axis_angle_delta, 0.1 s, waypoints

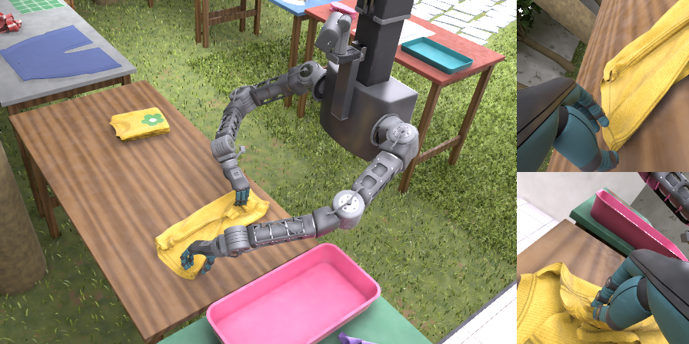R 463 -63 50, 0 18 -98, 3 98 18, 0, tips 16 42 123, 22 52 126, 3 48 126, -13 47 122. L 754 132 46, 26 0 -97, -46 88 -13, 35, tips 15 -21 124, 21 -71 126, 4 -71 125, -13 -71 122. Base. Camera 1225 1095 1335, -45 -63 -63, -84 54 6

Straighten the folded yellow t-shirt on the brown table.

right position: 0.0 0.0 0.0; gripper: 0.0; thumb: 0.6 3.8 -2.4; index: -0.4 -2.7 -1.4; middle: 0.3 -1.3 -0.8; ring: 0.0 0.0 0.0
left position: -0.1 -0.5 -0.4; rotation: -0.43 0.54 0.72 5.3; gripper: 3.0; thumb: 0.0 -0.7 -0.2; index: 0.0 0.5 -0.1; middle: 0.0 0.1 0.0; ring: 0.0 0.0 0.0
base: 0.1 0.0 0.0
